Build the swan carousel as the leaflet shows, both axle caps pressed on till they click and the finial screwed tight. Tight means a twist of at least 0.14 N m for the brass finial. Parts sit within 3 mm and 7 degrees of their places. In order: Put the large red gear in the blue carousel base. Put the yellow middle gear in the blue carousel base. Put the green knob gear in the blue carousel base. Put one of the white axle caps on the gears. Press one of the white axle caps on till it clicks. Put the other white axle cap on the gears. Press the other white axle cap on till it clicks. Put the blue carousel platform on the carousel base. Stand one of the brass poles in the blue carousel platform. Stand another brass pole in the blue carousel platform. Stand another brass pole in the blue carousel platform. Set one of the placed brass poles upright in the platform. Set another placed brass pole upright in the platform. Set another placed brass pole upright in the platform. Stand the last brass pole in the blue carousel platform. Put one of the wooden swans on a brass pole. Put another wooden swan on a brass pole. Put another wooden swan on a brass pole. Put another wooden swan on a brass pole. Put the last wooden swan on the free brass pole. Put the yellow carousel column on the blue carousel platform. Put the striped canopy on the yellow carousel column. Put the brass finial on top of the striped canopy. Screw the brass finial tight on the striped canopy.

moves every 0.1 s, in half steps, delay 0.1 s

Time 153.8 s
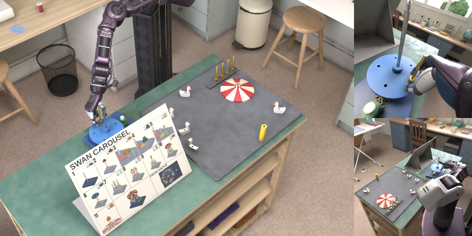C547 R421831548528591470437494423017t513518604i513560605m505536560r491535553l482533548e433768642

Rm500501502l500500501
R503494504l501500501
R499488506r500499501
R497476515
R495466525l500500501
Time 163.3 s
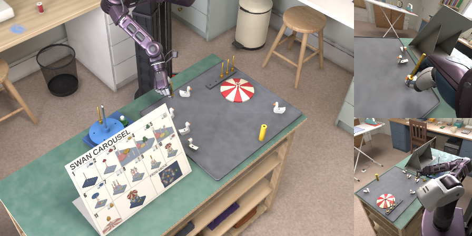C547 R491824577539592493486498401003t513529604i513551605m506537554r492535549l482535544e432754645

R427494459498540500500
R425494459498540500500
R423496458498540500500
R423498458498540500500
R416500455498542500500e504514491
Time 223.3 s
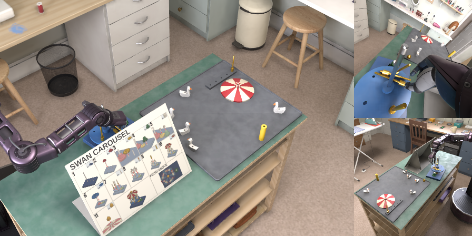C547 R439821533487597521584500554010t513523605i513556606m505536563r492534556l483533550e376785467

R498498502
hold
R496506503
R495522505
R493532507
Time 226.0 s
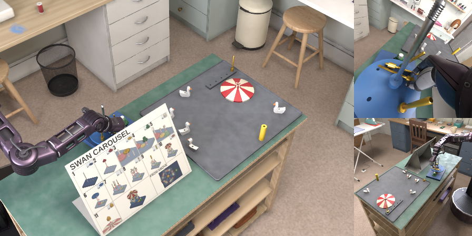C547 R437831534487597520584500554004t513527605i513551606m505537563r492534556l483533550e375788467

Rt501514495i502486494m500500497r500500497l500500498
Rt502519492i503481491
Ri503483492m500500497l500500498
R498498502t502519493i503482493m500500497r500500498l500500498
R498496502r500500498
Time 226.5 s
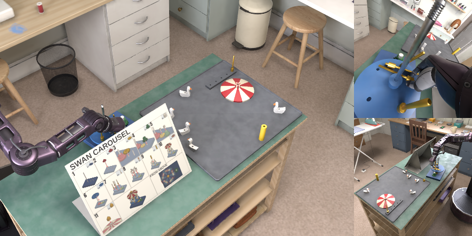C547 R437831534487597520584500554002t513529604i513549605m505537560r492534553l482533548e375788467

R498494500m500500497r500500498l501500498
R498490500
R500486500m500500497r500500498l500500498
R502478498
R503468495
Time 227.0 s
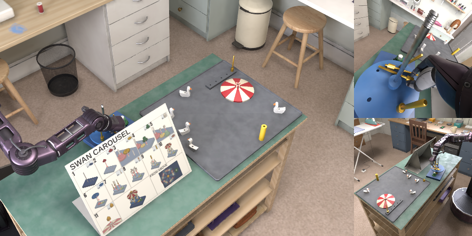C547 R437829534487597520584500554002t512529604i513549606m505537555r492534550l483533545e375787467

R503460493m500500498r499501498l500501499
R501466494
R502480498
hold
Rt503519493m500501499r500501499l500501499
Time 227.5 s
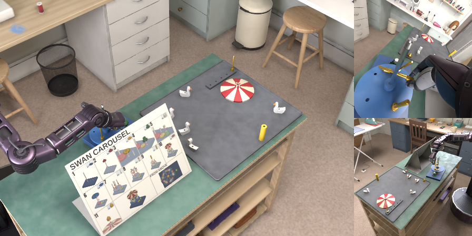C547 R438823533487597520584500554002t512529604i513549606m506537553r491535548l482534544e375784466

hold
R498496500
R498484498
R499468494
R502452489
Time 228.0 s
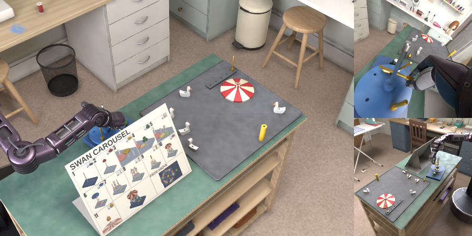C547 R438821532487597520584500554002t513529604i513550606m506538552r491535547l482535543e375784466

R504438487
R504424489
R503418493
R500442498
R498474500
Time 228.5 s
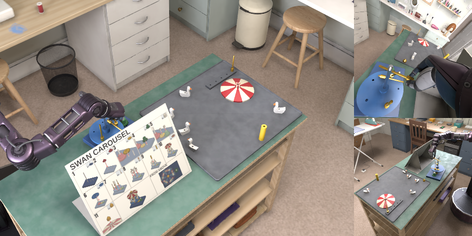C547 R439804530487597520584500554002t513529604i513550606m506538552r491535547l482535543e376780466

hold
hold
R508486511
R517470523e525500526
R521450537e535492536
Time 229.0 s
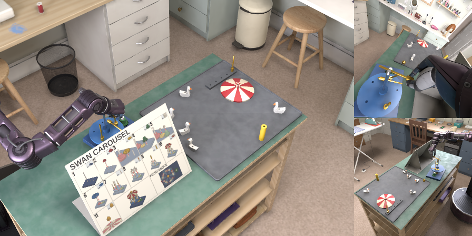C547 R440801531487597520584500554002t513529604i513550606m506538552r491535547l482535543e377780467

R515432538e535474534
R501420516e519458515
R486414488e498446490
R478428468e483454475
R477448466e483468477
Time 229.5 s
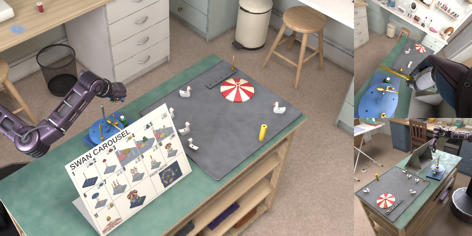C547 R441784534487597520584500554002t513529604i513550606m506538552r491535547l482535543e383772472

R486472478
hold
hold
hold
hold
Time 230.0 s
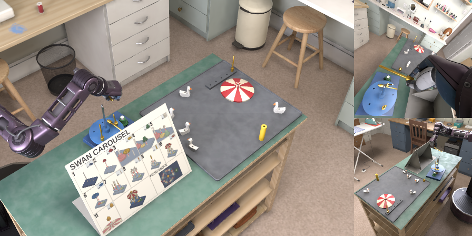C547 R439779530487597520584500554002t513529604i513550606m506538552r491535547l482535543e381768469

R498498500 B501501500
B503503498
B507506497
B511509495
B514512493
B517515491
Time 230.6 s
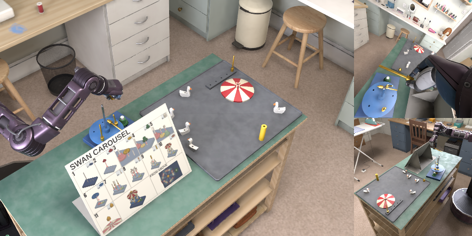C547 R440779531487597520585500553002t513529604i513550606m506538552r491535547l482535543e382768472

B521518490
B524521488
B528523486
B531526485
B534528484
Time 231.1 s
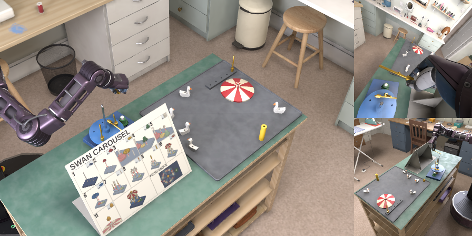C547 R445779539488597521587500550002t513529604i513550606m506538552r491535547l482535543e384768483

B537531482
B539533480
B542536479
B544537479
B547539478
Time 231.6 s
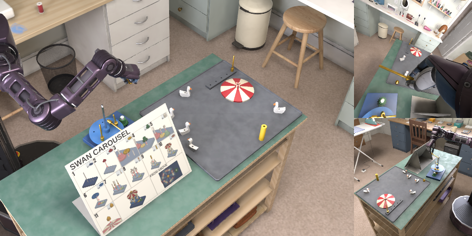C547 R455779553489597522590500543002t513529604i513550606m506538552r491535547l482535543e390768501

B549541476
B551543475
B552543475
B554544474
B555546473
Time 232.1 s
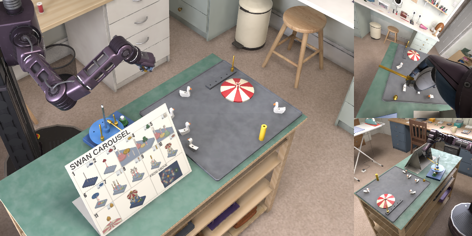C547 R469779570491597522594500535002t513529604i513550606m506538552r491535547l482535543e400768524

B557547473
B557547473
B558548471
B558548471
B559548472
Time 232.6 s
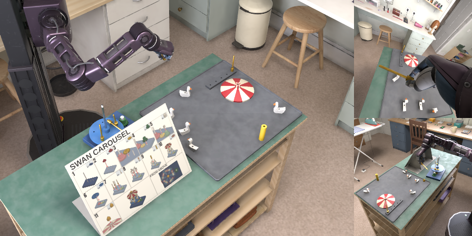C547 R487779588494597523597500525002t513529604i513550606m506538552r491535547l482535543e413768548

B558548472
B557547472
B557547472
B556546473
B555546474
